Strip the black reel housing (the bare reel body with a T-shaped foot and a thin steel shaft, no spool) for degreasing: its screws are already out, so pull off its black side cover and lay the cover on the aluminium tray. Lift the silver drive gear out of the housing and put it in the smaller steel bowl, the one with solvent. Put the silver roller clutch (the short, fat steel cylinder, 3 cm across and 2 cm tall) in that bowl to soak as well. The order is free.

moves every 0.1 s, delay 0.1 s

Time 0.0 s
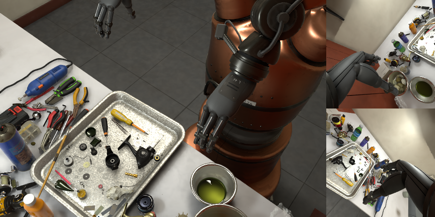C553 R470626414500600500435500424081t513490603i518589604m503589605r489590602e522536485 L522623335500600500565500576081t513510603i518411604m503411605r489410602e602540379

hold
Rm500499500
Ri498500500m500484499r500491501
Ri496500500m500463488r500464495
Ri496500500m501453468r502447473
Ri497500500m502465463r502458456
Rm501485474
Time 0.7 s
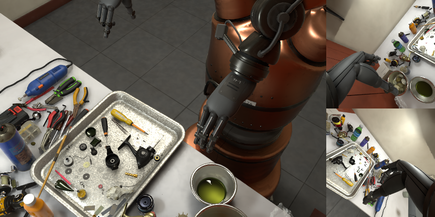C553 R470626414500600500435500424064t513490603i514589604m504544584r490542587e522536485 L522623335500600500565500576081t513510603i518411604m503411605r489410602e602540379

Rr501496482
Rm500499495r500499494
Rm500500496r500500496
Lt506497501i500497499m500499500
Rr500501498 Lt531478501i501492497m500492499r500497499
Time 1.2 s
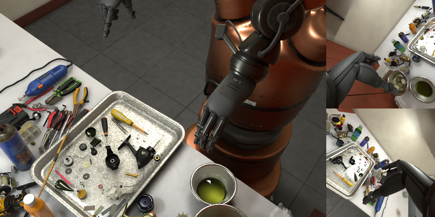C553 R470626414500600500435500424061t513489603i513589604m505537563r491533557e522536485 L522623335500600500565500576081t513510603i518411604m503410605r489410602e602540379

Lt548452489i503479488m500481496r499489496
Lt542431472i504474481m500470487r497477488
Lt509426461i504478481m500472483r496475483
Lt488447469i502488488m500485490
Li501496496m500492493r499493493
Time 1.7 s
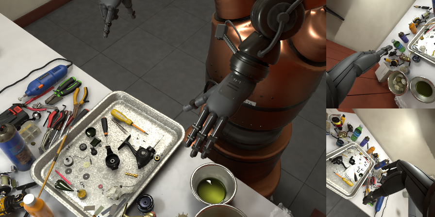C553 R470626414500600500435500424061t513489603i513589604m505537563r491534556e522536485 L522623335500600500565500576037t565431572i522384587m503377591r486385588e602540379

Lt489491497i501498498m500498498
Lt494501505i501505505m500523514r500510509
Lt492509511i502515512m501570512r503549517
Lt486514513i502521514m501588477r505581494
Lt482515510i502514509m501564453r505572458
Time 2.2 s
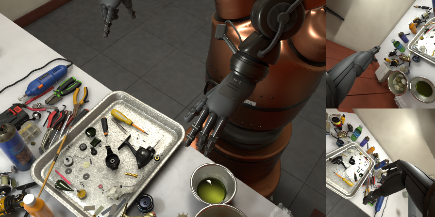C553 R470626414500600500435500424061t513489603i513589604m505537563r491534556e522536485 L522623335500600500565500576000t545421572i524392594m504424606r488413601e602540379

Lt485510505i500510505r502536450
Lt492506501i499506503m500503482
Lt497502501m500500494
Rt500501500i500499500 Lt500502501m500499495r500500496
R501502498500498500500t500508501i500491500 Lt500502500i500501500
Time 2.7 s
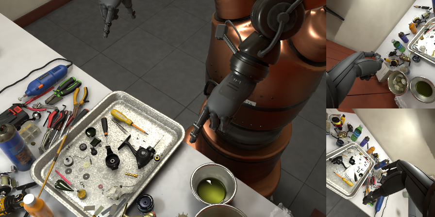C553 R470626414500600500435500424061t513489603i513589604m505537563r491534556e522536485 L522623335500600500565500576000t528433579i524407602m504467557r491468551e602540379

R502507495500495500500t500512496i500486493
R502514489500491500500t500514490i500485488
R503520484500486500500t500512489i500493492
R505525481500483500500t500511498i500492499m500500498r500500499 L499504503
R505526480500482500500t500502497i500499498m501500500r500499500 L497511508500501501500
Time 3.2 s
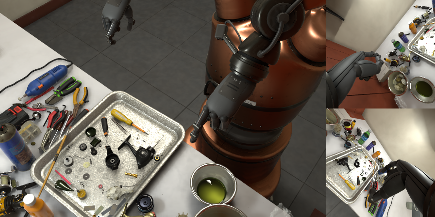C553 R471633409500600500448500414034t513507595i513571595m505537563r491534556e516538481 L522623335500600500565500576000t528435579i524408602m504466554r491468549e602540379

R505525481500481500500t500507498i501493497m500500499r500500499 L494523516499502501500
R505525481499481500500t501517494i502484494m500500498r500500498 L490534523498503502500
R505525480499482500500t500497498i500503499m500500501r500500501 L488540527498503502500
R506526480500482500500t500492499i499509500m500500501r500500501 L488542528498503502500
R506527480500482500500 L488543528498503502500
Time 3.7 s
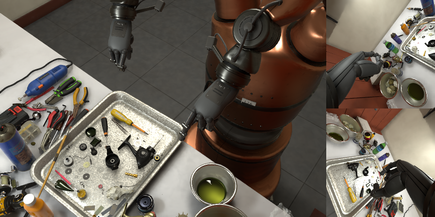C553 R474649397500600500484500401026t513513592i513566592m505537562r491534555e494550475 L517641347497600497569504572000t528435579i524408602m504466554r491468549e589542381

R505526480500481500500 L487543529498504502500
R505526480500481500500 L487543529498504503500
R505527480499482500500 L487542529498503503500
R505526480499482500500 L487542529498503503500
R505525480500482500500 L488543529498504503500
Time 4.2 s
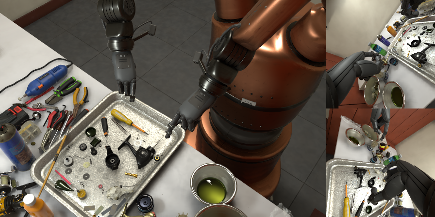C553 R477662387500600500515500401032t513508592i513570592m505537562r491534555e480565471 L511663361494600494573509568000t528435579i524408602m504466554r491468549e575552374

R505525481500482500500e482536483 L488541527498504502500
R506526480500482500500e485536481 L488538524498503502500
R506526480500482500500e486540481 L489535520499502502500
R505525480500482500500 L489532515
R505523481500482500500 L488529510e479528504
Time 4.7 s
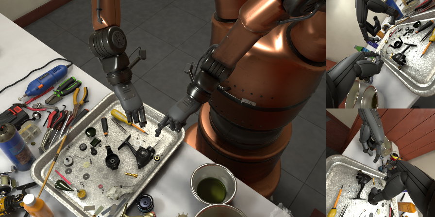C553 R479676376501600500548500412032t513508592i513570592m505537562r491534555e470587462 L504684374490599491576514564000t528435579i524408602m504466554r491468549e557571371

R504522483500482501500 L488528508e481527506
R504521486499483500500 L490523506e485523505
R503521490499485500500 L493516504
R503523492500487500500 L496509502
R503527493500488501500
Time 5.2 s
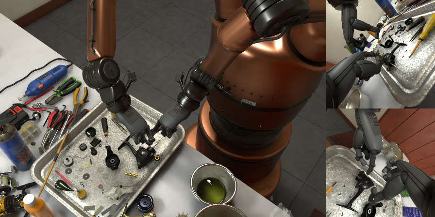C553 R481688368500600500572499431032t513508592i513570592m505537562r491534555e468606452 L499696377490599492576513564000t528435579i524408602m504466554r491468549e548584373

R502525495500490501500 L500500500
R501519498500492500500
R500510500500495500500
R501504501
hold
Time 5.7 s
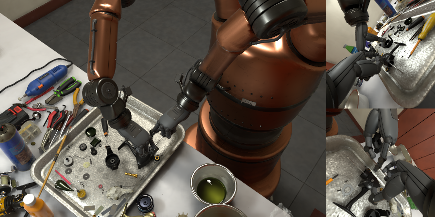C553 R482698367500600500582500443032t513508592i513570592m505537562r491534555e470617445 L499696377489599492576514564000t528435579i524408602m504466554r491468549e547585374

hold
hold
R500499500
hold
R500498499
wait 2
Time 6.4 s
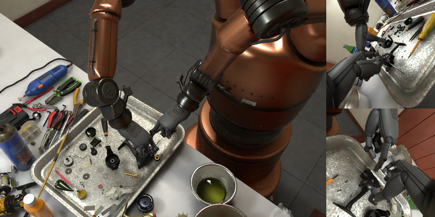C553 R482698367500600500582500442032t513508592i513570592m505537562r491534555e470617445 L499696377489599492576514564000t528435579i524408602m504466554r491468549e547585373

R500500500 L500500500
R500504501 L501503500
R501508501 L501508500
R501513500 L501512499
R501516500 L502515499
R502515500 L502515500
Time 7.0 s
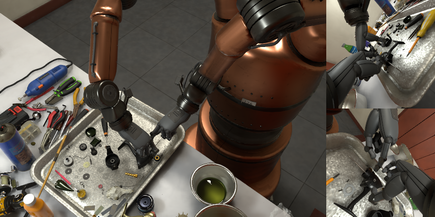C553 R482701367500600500582500442032t513508592i513570592m505537562r491534555e470619444 L499700377489599492576514564000t528435579i524408602m504466554r491468549e547588373

R501511500 L501513500
R501509500 L500510500
R500506500 L500507500
L501505500
L501505500
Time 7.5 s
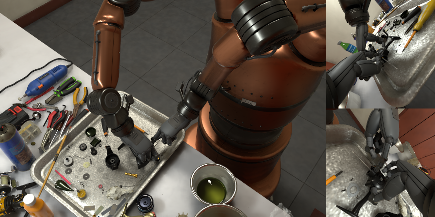C553 R483707367500600500582500442032t513508592i513570592m505537562r491534555e471623443 L500706377489599491576514564000t528435579i524406601m504466554r491468549e545594372

L500504500500500499500
R500500500
hold
Li501503502
Li501504502
Li500505502
Li500505502
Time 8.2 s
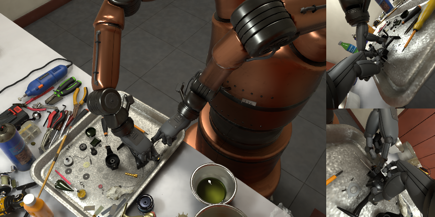C553 R483708367500600500582500442032t513508592i513570592m505537562r491534555e471623443 L500706377488599490576516564000t528435579i524405601m504466554r491468549e545595372

R500501500 Li500506502
Li500507503
hold
L501504501
hold
Rt500505498i500495499
R498500499
Rt500504499
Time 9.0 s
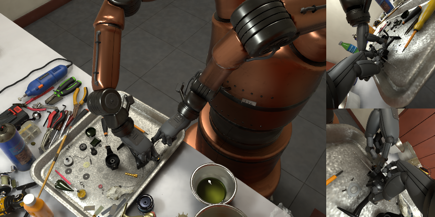C553 R483708367500600500582500442029t513511591i513568592m505537562r491534555e471624443 L499706377487599490575516564000t528435579i524406602m504466554r491468549e545595372

R499500499t500505500i500497500
Rt500501500i500499500 Li500507502
Rt500502499i500496499m500500499r500500499
Rt500505499i501494498m500500497r500500497 Li500508502
Rt500506499i501493498 Li500509503
Rm500500497
Rt500507499m500500497r500500498 Li500509503
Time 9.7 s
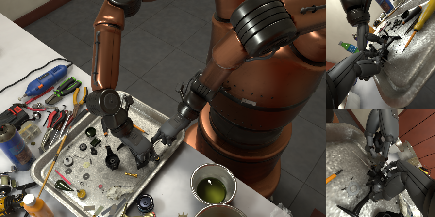C553 R482708367500600500582500442025t513514590i513565591m505537559r491534553e471624443 L499706377487599490575516564000t528435579i524406601m504466554r491468549e545595372

Rr500500498
R500499500m500500497r500500498 Li500510503
R500498499
R500497499m500500498r500501498
R500495500m500500498
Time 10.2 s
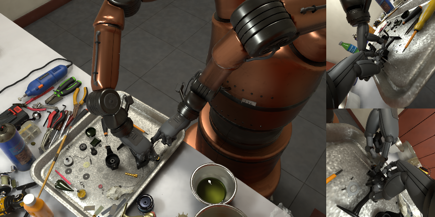C553 R482708367500600500582500442025t513514591i513565591m505537555r491534550e471624443 L499706376487599490575516564000t528435579i524407601m504466554r491468549e545595372

R500492500
R500490500t501506498i501495499m500501498r500501498
R499490500t500504499i500496500m500501500r500501499
R500492499 Li499510503
R500494499m500500502r500500502
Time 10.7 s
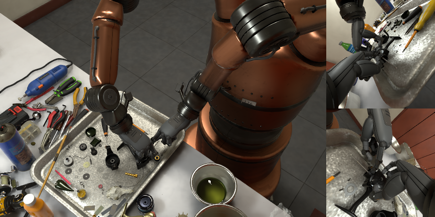C553 R482703366500600500582500442024t513514591i513565592m505538553r491536548e470621444 L499706376487599490575516564000t528435579i524407602m504466554r491468549e545595372

R500497500
hold
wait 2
Rm500499501 L502503501i500510504
L502500501e503499496
L501494500i500510503e507495491
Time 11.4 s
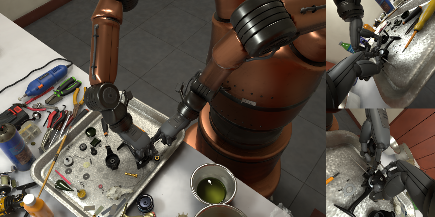C553 R482702366500600500582500442024t513514591i513565592m505537555r491536550e470620444 L499706376487599490575516564000t528435579i524408602m504466554r491468549e545595372

Rm500500499r500500499 L502486499i499510503e509488492
L507476494i499508502e513477492
L513470490i500496499e517469492
R501496501t500503499 L521466483i500493498e524465489
R502494504500499500500 L527466477i500493498
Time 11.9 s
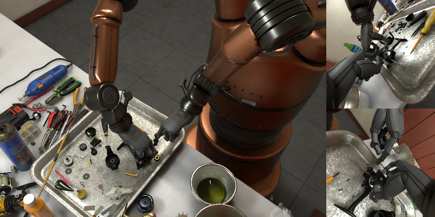C553 R482702366500600500582500442024t513514591i513565592m505537555r491536549e470620444 L502696374489599491576514564000t528435579i524418605m504466554r491468549e551586368

R504492513500497500500i500497499 L531467473i500494498e542469477
R507493523500495500500 L533468472500499500500e546471478
R509496531500493500500 L534469470500497500500e546471485
R511499537500492500500 L533469470500497500500i500499499e549473487
R512501539500491500500 L534470470500496500500e550474492
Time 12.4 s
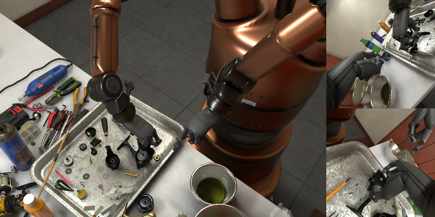C553 R485699375500600500586500448024t513514590i513565592m505537555r491535549e468615451 L518679359489599491575514565000t528435579i524408603m504466554r491468549e572569358

R512504536500491500500 L534471470500496500500
R509511530501493499500 L534472470500496500500
R506517520501496499500 L534472471500496499500e549477507
R503521511500498500500 L534472470500496499500e547478512
R502522504500499500500 L534472470500497500500e544479517
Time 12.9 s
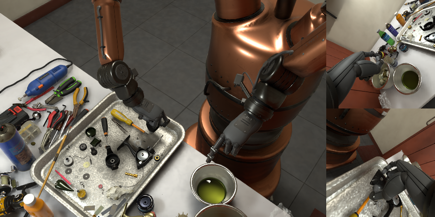C553 R490704392500600500592500460024t513514590i513565592m505537555r491535549e466614461 L537663343490599490570514570000t528435579i524408602m504466554r491468549e599555358

R501519501 L534471471500497500500e541481520
R500513500 L532472472500496500500e536484521
R500507500 L525478478e526489518
R499504500 L517486485500498500500
L509493492
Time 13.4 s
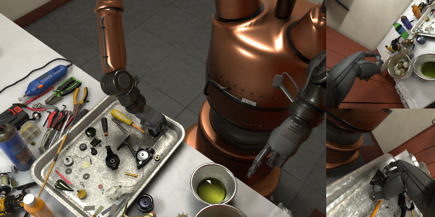C553 R491712393501600500592500461024t513514590i513565592m505537555r491535549e466621461 L553649328491599489565514574000t528435579i524408602m504466554r491468549e619546367

hold
hold
hold
Rt500501500i500498500
Rt500499500i500499500
Rt500498500i500502500
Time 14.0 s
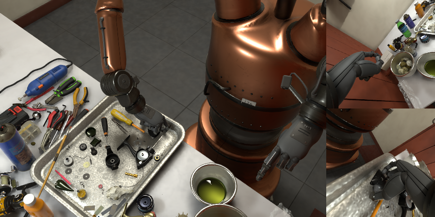C553 R490713393500600500592500461025t513514591i513565591m505537555r491535549e466621460 L556647326491599489565514575000t528435579i524408602m504466554r491468549e621545369

Rt498496500i499505500
Rt499496500
hold
hold
hold
Rt501499500
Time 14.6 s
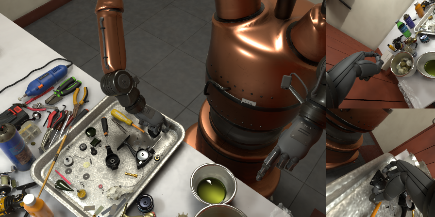C553 R490713393500600500592500461031t512510591i513570591m505537555r491535549e466621460 L556647326491599489565514575000t528435579i524408602m504466554r491468549e621545369

Rt501499501
R500498501
R500495501
R500485500500502500500m500500502r500499502
R500472500499505500500m500500504r500499504e497480512
R497462499499509500500m500500505r500499504e498474515 Le500500500
R492457497499512499500m500500505r500499504
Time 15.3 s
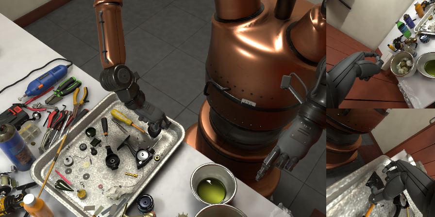C553 R490706393500600500591500458032t513509592i513570591m505537557r491535551e466616463 L556647326491599489565514575000t528435579i524408602m504466554r491468549e621546370

R485462493499515499500
R480478490499517499500m500500502r500500502
R475488488499518499500
R470494486499519499500
R467498484499519500500
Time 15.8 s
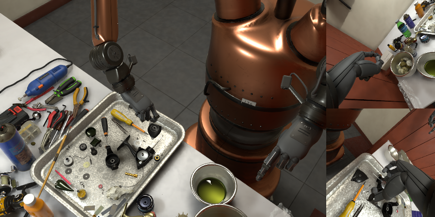C553 R482691389501600498575498434032t513509592i513570591m505537562r491534555e466605469 L556647326491599489565514575000t528435579i524408602m504466554r491468549e621545369

R466500483499519500500
R465500483499519500500
R464500482498519500500
R464500482498519500500
R464500483499519500500
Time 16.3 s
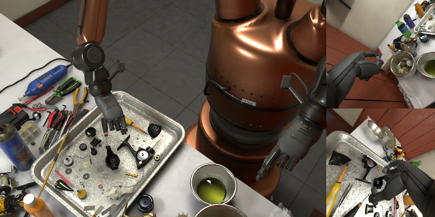C553 R463690380501600496547496412032t513509592i513570591m505537562r491534555e466606466 L556647326491599489565514575000t528435579i524408602m504466554r491468549e621545369

R464499483499519500500
R464499483499519500500
R464499483498520500500
R465500484498520500500
R467501485499519500500
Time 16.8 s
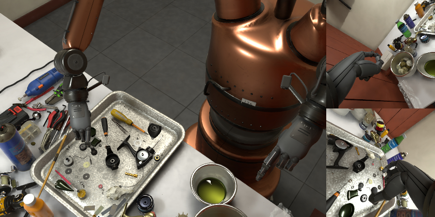C553 R443690371500600493513494401032t513509592i513570591m505537562r491534555e466609458 L556647326491599489565514575000t528435579i524408602m504466554r491468549e621545369

R473502487499518500500
R478507489499517500500
R481514491499515500500
R485518494499511500500
R492517497500508500500
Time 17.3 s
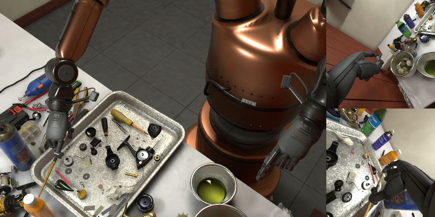C553 R428693364498600492480492402032t513509592i513570592m505537562r491534555e468612448 L556647326491599489565514575000t528435579i524408602m504466554r491468549e621545369

R497512498
R499505499500502501500
hold
hold
hold
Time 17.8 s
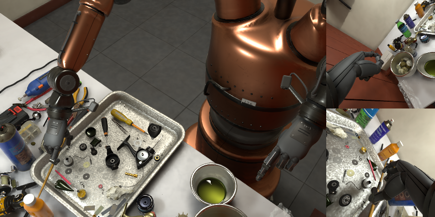C553 R426699363498600492472491404032t513509592i513570591m505537562r491534555e470616445 L556647326491599489565514575000t528435579i524408602m504466554r491468549e621545369

R500504500t501509499i502488500
R500508500t501511499
R501513500i502489500
R501516499t500507500i500495500
R501516499t499501499i500495498
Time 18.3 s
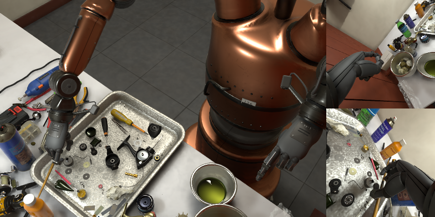C553 R426703363497600492472491404015t514519591i515558592m505537562r491534555e470619444 L556647326491599489565514575000t528435579i524408602m504466554r491468549e621545369

R500513500t500497500i500499500
R500509501t501500499
R500506500t501503500
Rt500503499i500496499
Rt501511496i502488494m500500498r500500498
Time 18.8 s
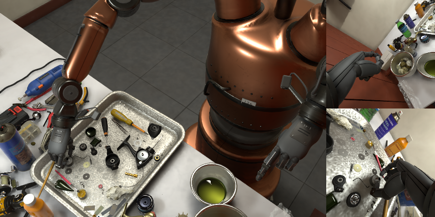C553 R426709363497600492472491404011t514522590i515555591m505537562r491534555e471625443 L556647326491599489565514575000t528435579i524408602m504466554r491468549e621545369

Rt500501500i500501500m500500501r500500501
Rm500500501r500500501
Rt500500502i500499503
Rt500503501i500496501
Ri500495500
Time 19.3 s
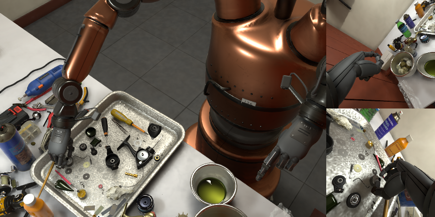C553 R426709363497600492472491404006t514525590i515552592m505536562r491534556e471625443 L556647326491599489565514575000t528435579i524408602m504466554r491468549e621545369

Rt500504500i500495500
Ri501495500
Rt500503500i501495500
Rt500500499i500498499
Rt500502498i500497497m500500498r500500498
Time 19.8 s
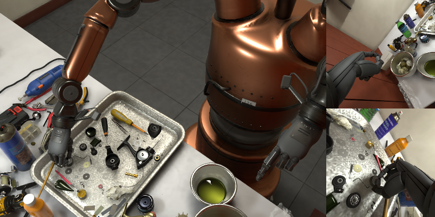C553 R426709363497600492472491404001t514529591i516547593m505536562r491534556e471625443 L556647326491599489565514575000t528435579i524408602m504466554r491468549e621545369

Rt501505496i501495495m500500497
Ri501495497r500500497
Rt501507497i501494497m500500497
Rt501505499i501496499r500500498
Rt500503499i500497499m500500497r500500498
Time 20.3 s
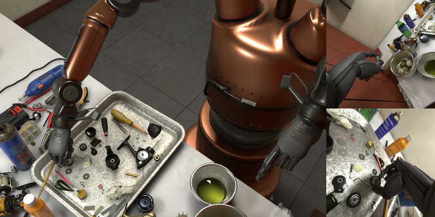C553 R426709363497600492472491404001t515528590i516546591m505537559r491534552e471625443 L556647326491599489565514575000t528435579i524408602m504466554r491468549e621545369

Rr500500498
Rr500501498
hold
hold
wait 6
R500498501
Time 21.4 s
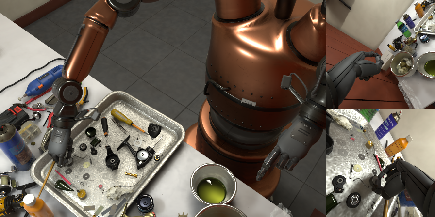C553 R426709363497600492472491404001t514528590i515546592m505537556r491535550e471625443 L556647326491599489565514575000t528435579i524408602m504466554r491468549e621545369

R500496500
R500495500
R501495500
R500496500
hold
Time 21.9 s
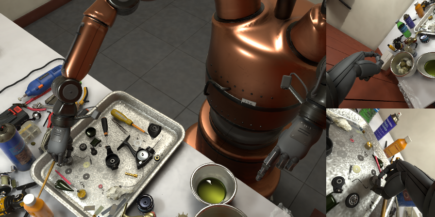C553 R426707363497600492472491404001t514528590i515546592m505537556r491535550e471623443 L556647326491599489565514575000t528435579i524408602m504466554r491468549e621545369

hold
hold
R500493500
R501486500
R502477500
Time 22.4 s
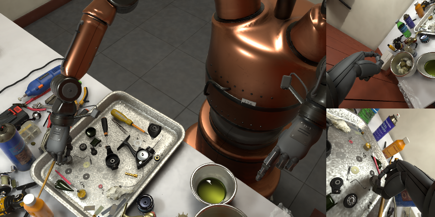C553 R426705363497600492472491404001t514528590i515546592m505537556r491535550e471622444 L556647326491599489565514575000t528435579i524408602m504466554r491468549e621545369

R503469500
R508467498500499499500
R516471496500498499500
R528478495500496500500
R538485494500494500500
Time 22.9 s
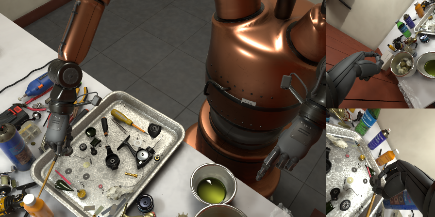C553 R431690361498600492474491404001t514528590i515546592m505537556r491535550e470607445 L556647326491599489565514575000t528435579i524408602m504466554r491468549e621545369

R545492492500493500500
R549497491500493500500t501503499
R551499491500493500500
R552499491500493499500
R550499490500493499500
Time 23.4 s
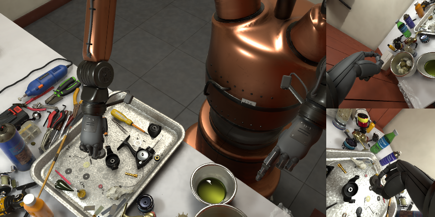C553 R457687357499600491487491401001t515528590i515546592m505537556r491535550e473593441 L556647326491599489565514575000t528435579i524408602m504466554r491468549e621545369

R551499490500493500500
R550499490500493500500
R550499490500493500500
R550499491500492500500
R552499491501492500500
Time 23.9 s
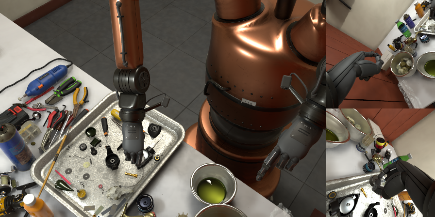C553 R484687351500600491500491400001t515528590i515546592m505537556r491535550e482585430 L556647326491599489565514575000t528435579i524408602m504466554r491468549e621545369

R551499491501493500500
R551499490500493500500
R551499490500493500500
R550499490500493500500
R550499490500493500500
